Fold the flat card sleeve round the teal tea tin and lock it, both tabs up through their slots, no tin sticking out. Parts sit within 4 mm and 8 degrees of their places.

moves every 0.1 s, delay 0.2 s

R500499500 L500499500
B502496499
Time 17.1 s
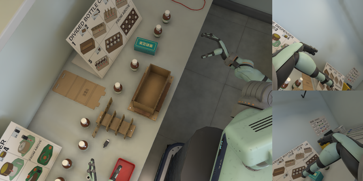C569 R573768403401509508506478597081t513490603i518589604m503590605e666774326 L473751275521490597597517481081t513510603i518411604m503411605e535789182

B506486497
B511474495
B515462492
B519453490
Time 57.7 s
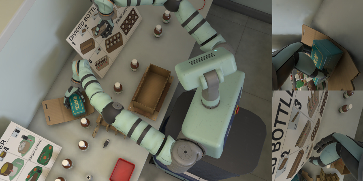C569 R458775423442569457566571525022t513522604i518556605m503557605e540739440 L427821354528582450593489534056t512493606i517424607m503425605e479761324

hold
R502503492 L502500498t501484499i500512500m500505500
R504508485 Lt500495500i500504500m500502500
R504510483 Lt500501500i500499500m500499500
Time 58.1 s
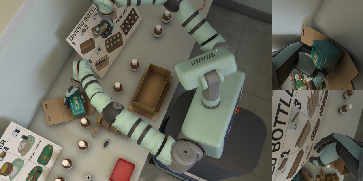C569 R458775423442569457566571525022t513522604i518556605m503557605e540739440 L427821354528582450593489534056t512492605i517424607m503424605e479761324

R504510483 Lt500501500m500499500
R504509482 Lt500501500i500498500m500498500
R504509482 Lt500502500i500498500m500498500
R504510483 Lt501506501i500496500m500494500
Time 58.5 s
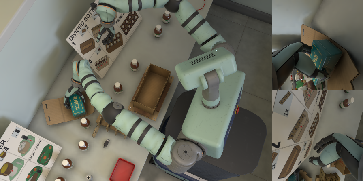C569 R459781416442569457566571525022t513522604i518556605m503557605e541742442 L427822354528582450593489534060t511495605i517422607m503423605e479761324

R504510483 L502497498501500500500t501510499i501493498m500492500
R504509483 L501491497507500503500t502511498i501492498
R504509483 L501483496513500506500t502508498i501492498
R504509483 L502479495515499507500t501504499i501494498
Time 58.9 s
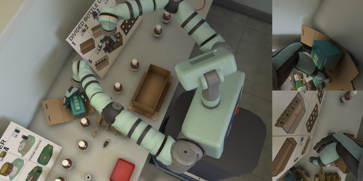C569 R460786408442569457566571525022t513522604i518556605m503557605e540744442 L427821354528583451593489534075t512503605i517416606m503416605e478761323

R504509483 L503479496516499507500t500500501i500499500
R504510483500501500500 L502480496516500506500i500503501
R503510485 L501481496515499506500i500504502
R502505490 L501488498510499503500i500503501
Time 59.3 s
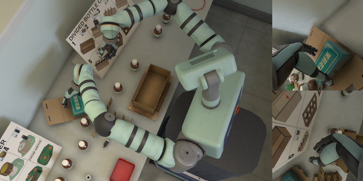C569 R462790401442569457566571525022t513522604i518556605m503557605e539747442 L427814353518594472594492532081t513509604i518410604m503414605e473747310

L501495499
L501498500500500500500
hold
L501498499
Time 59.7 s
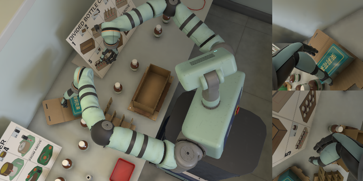C569 R462793398441569457566571524022t513522604i518556605m503557605e538748441 L427810353514598484594491532080t513507604i518414605m503414605e472742301

hold
R502498499 L502498498
hold
R501498500
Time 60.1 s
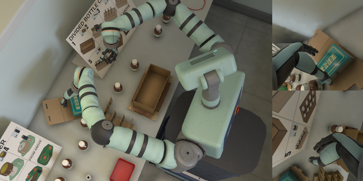C569 R462793398442569457566571524022t513522604i518556605m503557605e538748441 L427810353514598483594492532080t513507604i518415605m503414605e472742301

hold
hold
hold
R497506489t500495500i500506500m500505500 L491497495508499501500t500495500i500504500m501506500
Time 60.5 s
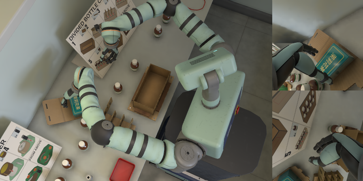C569 R462792398442569457566571524022t513522604i518556605m503557605e538748441 L427810353514598483594492532080t513506604i518415605m503414605e472742301

R492513479500501501500t500489500i500511500m500511500 L481496490516499501500t500489500i500510500m501511500
R490516475t500488500i500512500m500512500 L477497486518498501500t500487500i500511500m500512500
R490516476 L477497486518498501500t500488500i500510499m500512500
R491515477501501501500 L478496488519498501500t500494500i500508500m500505500
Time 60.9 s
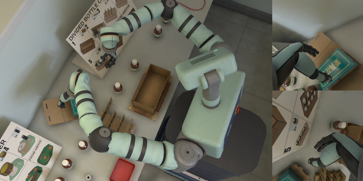C569 R460797393441569458566571524036t513516605i518564605m503564605e535750439 L422809351514599498594488532065t513499605i518422606m504422605e470742295

R491515477 L478496489519498501500t500496500i500504500m500505500
R491515477500501501500 L478496489519498502500t500496500m500501500
R491515477500502501500 L478497489519498502500t500490500i500504500m500503500
R491516477 L477498489519498501500t500498500i500502500m500501500
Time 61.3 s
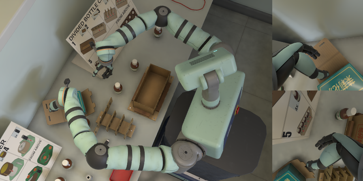C569 R455804382440569459566572524047t513510604i518569605m503570605e528755432 L411808347512596526593480530048t513491604i518431606m504430605e468746281

R490516477500501501500 L476500489518498500500t500502500i500501500m500501500
R491515477 L473507488515498496500i500499500
R491515478500501501500 L471515488512499492500
R491516478500502501500 L481524492508499493500
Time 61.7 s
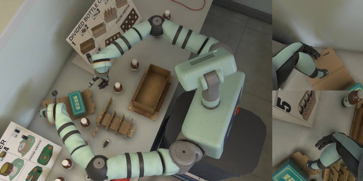C569 R450812372439568460566572523048t513509604i518569605m503570605e523759423 L400809343511586551592472527043t513488605i518433606m504432605e468752272

R491514479 L494528497503499497500
R490508486 L504517501501500499500e499510508
R489502493 L510504503
R489499496 L511498504
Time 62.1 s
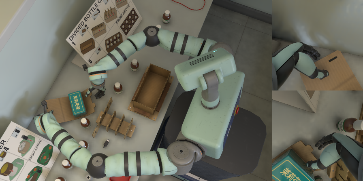C569 R445819362438568461566572522048t513509604i518569605m503570605e518764413 L393819340518579559589462524045t513489604i518432606m504432605e466763275

R490501496 L511498504
R492505497 L510497503
R495508498 L509497503
R499505500 L507497502
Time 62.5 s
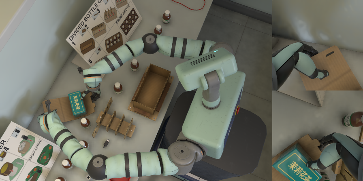C569 R439820360438568461566572522048t513509604i518569605m503570605e516765405 L397819341518579559589462524045t513489604i518432606m504432605e467761273

hold
Rt501504500i500502500
hold
Rt502505500i500503500m500502500
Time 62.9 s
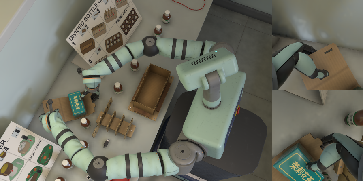C569 R438821360438568461565573522050t512506604i518568605m503568605e515766402 L399819342518579559589462524045t513489604i518431606m504432605e467760272

Rt502506500
Rt502506501i500504500m500503500 L501499502
Rt502507501
R501503500m501503501 L500498502
Rt502508500i501504500
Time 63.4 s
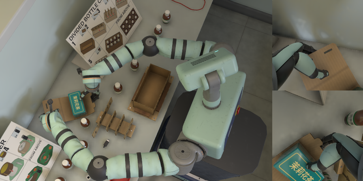C569 R438821360438568461565573522050t512506604i517568605m503568605e515766402 L399819342518579559589462524045t513489604i518432606m504432605e467760272

Ri501505500
Rt502509500m501503500 L501499500
Rm500503500 L504492501
Rt502509500i500505500 L508480503
Rt503510500 L512473504
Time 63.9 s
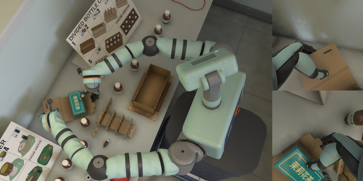C569 R438821360437568461565573522050t512507605i518569605m504569605e515766402 L399819342518579559589462524045t513489604i518432606m504432605e467761273

Rm500503500 L515473505
Ri500505500 L518475507
Rt503511500 L521477508
Ri500505500 L523479508
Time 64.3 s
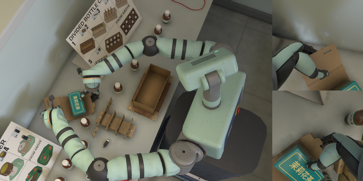C569 R438821360437568461565573522049t512507605i518569605m504569605e515766402 L403810344517579559589462524045t513489604i518432606m504432605e468754270

L525482509
Rt503511499i500505500 L527485510i500502499
L527487510500500499500
Rt503512499 L527490510501500496500i500502500e503488500
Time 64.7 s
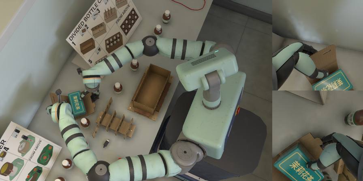C569 R438821360437567461565573522049t513508605i518569605m504570605e515766402 L413801347517579559589462524046t513489604i518430606m504431605e470748266

Ri500505500 L528494510502501491500m500502500
L527500510503501489500
L524508509504500489500i500499500m500503499
L516515506503500490500i500499500
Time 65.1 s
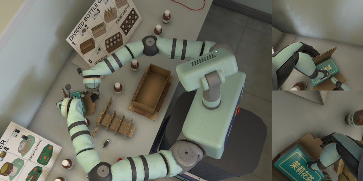C569 R438821360437567461565573522049t513508604i518569605m504570605e515767403 L425797351522577560587456524046t513490604i518432605m503430606e471743265

L501519501502501493500m500504499
L490518497
L485514495m499499501
Rt503512500i500505501 L484510495500500499500m499497502
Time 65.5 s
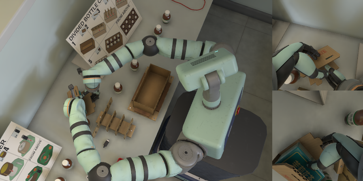C569 R438821360437567461565573522049t513509604i518569605m504570605e515767403 L431802353532570564580444521044t513490604i518432605m504434604e470746265

L483507495m499495502
L483507494
Ri500506500m500501501 L484511495i500502500m500500501
Ri500506499 L490515497t500487499i500506499m500502500
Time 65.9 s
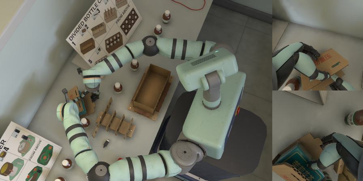C569 R438821360437567461565573522049t513509605i518569606m504571605e515767402 L425807351534569564579443520050t513496604i518432605m503435605e469750266

L500518500t500479499i500510499m500503501
Ri500506499 L506517502t500472497i499512498m499504500
Rm500500499 L506514503m498504502
Lt499506500i500491501m498485505
